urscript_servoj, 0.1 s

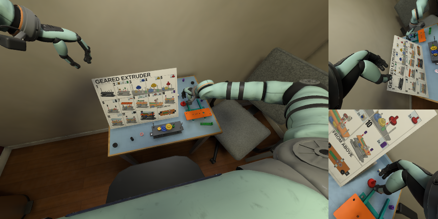R joints 51 64 -75 104 46 -50 77, 486 -246 103, -1 1 -100, 98 20 -1, 28, tips 13 19 105, 20 60 106, 6 59 105. L joints 90 77 -65 113 119 -70 30, 464 159 437, 1 0 -100, -66 75 -1, 20, tips 13 -23 105, 20 -56 105, 5 -56 105. Torso joints 304. Base. Head -13 54. Camera 97 -16 679, 51 -13 -85, -22 -98 1
servoj([0.8838, 1.1234, -1.3022, 1.8166, 0.8001, -0.8716, 1.3485]) # right
rq_move(165) # right
set_thumb([0.013, 0.019, 0.105]) # right
set_index([0.020, 0.060, 0.106]) # right
set_middle([0.006, 0.059, 0.105]) # right
servoj([1.5689, 1.3363, -1.1278, 1.9703, 2.0853, -1.2284, 0.5235]) # left
rq_move(191) # left
set_thumb([0.013, -0.023, 0.105]) # left
set_index([0.020, -0.056, 0.105]) # left
set_middle([0.005, -0.056, 0.105]) # left
set_torso([0.304])
set_base([0.000, 0.000, 0.0000])
set_head([-0.2208, 0.9497])

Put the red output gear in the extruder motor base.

servoj([0.8849, 1.0377, -1.3133, 1.6455, 0.7799, -0.7941, 1.2991]) # right
rq_move(164) # right
set_middle([0.006, 0.060, 0.105]) # right
servoj([1.5709, 1.3380, -1.1270, 1.9721, 2.0876, -1.2298, 0.5251]) # left
rq_move(189) # left
set_middle([0.005, -0.055, 0.105]) # left
set_base([0.000, 0.000, -0.0002])
set_head([-0.2216, 0.9475])
